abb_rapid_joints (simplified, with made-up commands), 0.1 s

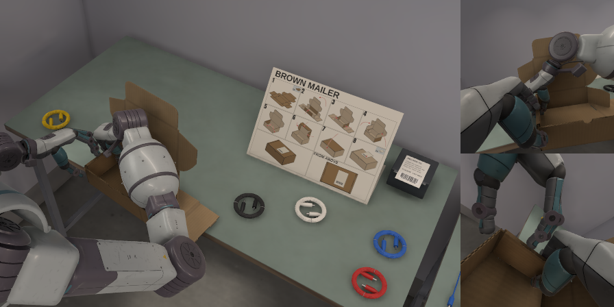R joints 61 19 -55 95 55 -66 -30, 663 120 827, 14 0 -99, 14 99 2, 3, tips 19 37 153, 30 60 154, 3 61 154. L joints 8 17 -7 133 19 -55 28, 559 124 893, 34 -43 -83, -94 -8 -34, 58, tips 21 -17 154, 28 -92 155, 6 -99 154. Torso joints 502. Base. Camera -148 -772 2053, 60 34 -72, 53 -85 3
T_ROB_R: MoveAbsJ [60.8,19.3,-55.4,94.8,55.2,-65.5,-30.4], v10, fine, tool0;
T_ROB_R: g_MoveTo 2.8;
T_ROB_R: Set_thumb [18.8,37.3,152.9];
T_ROB_R: Set_index [29.9,59.7,154.0];
T_ROB_R: Set_middle [3.0,61.4,154.1];
T_ROB_L: MoveAbsJ [7.6,17.4,-6.6,133.5,18.5,-54.9,28.2], v10, fine, tool0;
T_ROB_L: g_MoveTo 58.3;
T_ROB_L: Set_thumb [20.8,-16.8,153.7];
T_ROB_L: Set_index [28.5,-92.1,155.4];
T_ROB_L: Set_middle [5.7,-98.9,154.4];
Set_torso [501.7];
Set_base [0.0,0.0,0.0];

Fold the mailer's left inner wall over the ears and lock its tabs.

T_ROB_R: MoveAbsJ [61.1,19.1,-55.6,94.0,56.5,-65.5,-32.4], v40, fine, tool0;
T_ROB_R: g_MoveTo 0.0;
T_ROB_R: Set_thumb [25.5,75.4,137.8];
T_ROB_R: Set_index [27.8,34.3,141.2];
T_ROB_R: Set_middle [6.6,48.4,147.0];
T_ROB_L: MoveAbsJ [7.4,15.1,-6.5,134.1,15.2,-56.6,29.5], v100, fine, tool0;
T_ROB_L: g_MoveTo 60.8;
T_ROB_L: Set_thumb [20.9,-17.0,153.8];
T_ROB_L: Set_index [29.5,-98.1,154.4];
T_ROB_L: Set_middle [5.6,-99.0,154.4];
Set_base [-0.2,0.1,0.0];
